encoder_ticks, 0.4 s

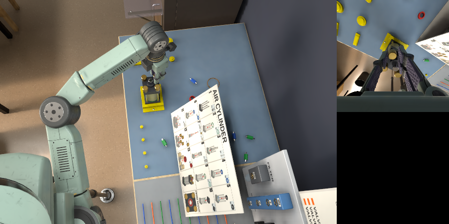R joints -100 107 79 75 76 105 -8, 507 504 1000, 0 0 -100, 50 -86 0, 26. Torso joints 617. Base. Camera 466 32 1938, 7 32 -95, 99 -14 2
906,3264,2946,2901,2911,3237,1955,26,617,0,0,2048

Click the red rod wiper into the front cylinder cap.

973,3285,2961,2806,2908,3264,1943,42,617,0,0,2048
